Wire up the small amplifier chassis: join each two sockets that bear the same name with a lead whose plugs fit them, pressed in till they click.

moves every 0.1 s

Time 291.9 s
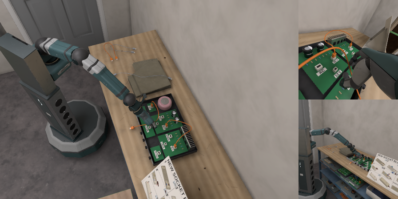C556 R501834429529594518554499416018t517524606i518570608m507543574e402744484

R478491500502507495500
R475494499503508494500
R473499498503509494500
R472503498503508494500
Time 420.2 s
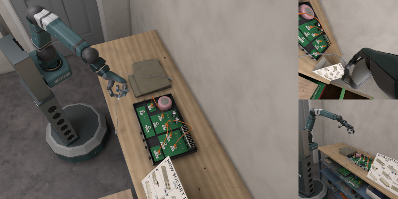C556 R460739411505572430600500508002t519535607i518557608m507546561e360686498

Rm500500501
hold
R500500500
R500500500500500500500
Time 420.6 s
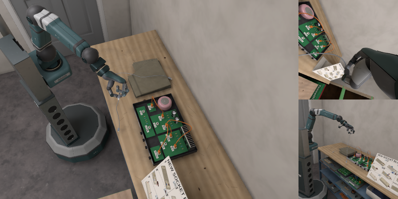C556 R460739411505572430600500508002t518534607i518557608m507546562e360686498

hold
hold
hold
R500500500
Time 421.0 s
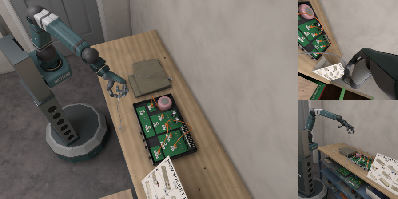C556 R460739411505572430600500508002t518534607i518557608m507546562e360687498

hold
hold
hold
hold
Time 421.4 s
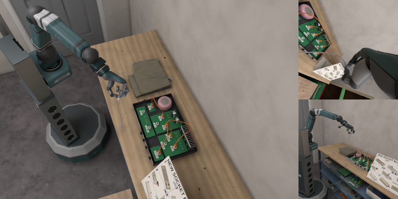C556 R460739411505572430600500507002t518534607i518557608m507546562e360687498

hold
hold
hold
hold
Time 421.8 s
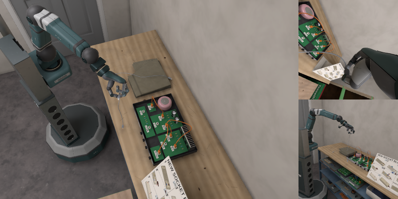C556 R460739411505572430600500507002t518534607i518557608m507546562e360687498

hold
hold
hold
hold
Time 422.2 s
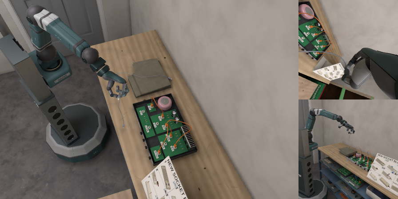C556 R460739411505572430600500507002t518534607i518557608m507546562e360687498

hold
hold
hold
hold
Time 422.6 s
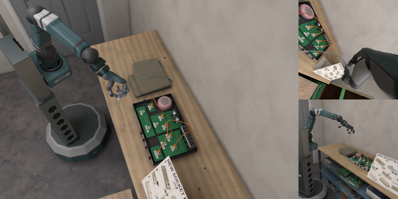C556 R460739411505572430600500507002t518534607i518557608m507546562e360687498

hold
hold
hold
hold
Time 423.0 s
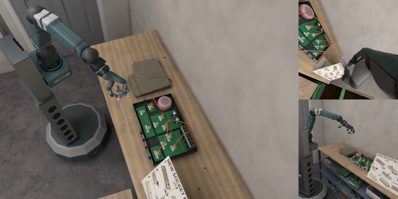C556 R460739411505572430600500507002t518534607i518557608m507546562e360687498

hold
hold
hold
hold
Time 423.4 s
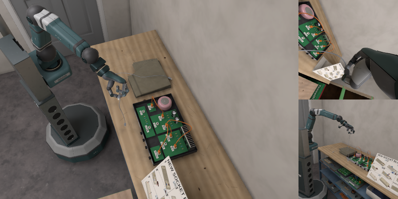C556 R460739411505572430600500507002t518534607i518557608m507546562e360687498

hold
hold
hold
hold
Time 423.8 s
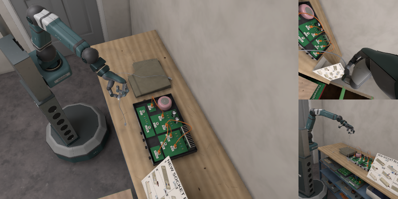C556 R460739411505572430600500507002t518534607i518557608m507546562e360687498

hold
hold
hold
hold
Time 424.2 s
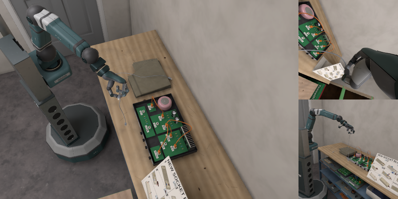C556 R460739411505572430600500507002t518534607i518557608m507546562e360687498

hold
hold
R498504503
R495510507
R491520513500499500500
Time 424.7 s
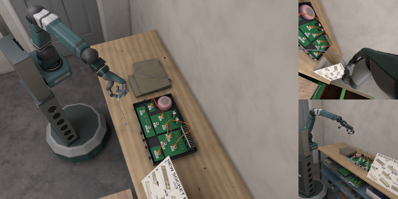C556 R459740412505572430600500508002t518534606i518557608m507546562e359686498

R488529517
R489537516500499500500t499509496
R493541513t499511494i502488492
R497536508500499500500t500513493i503486491
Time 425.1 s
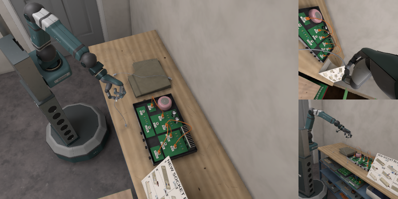C556 R455756419507571430600500509002t517535606i521557608m507546562e357685501

R500528504i500487491
R501524503501500500500t502510495i496491494
R502525503502501500500t502509496i499491494
R505533506505502499500
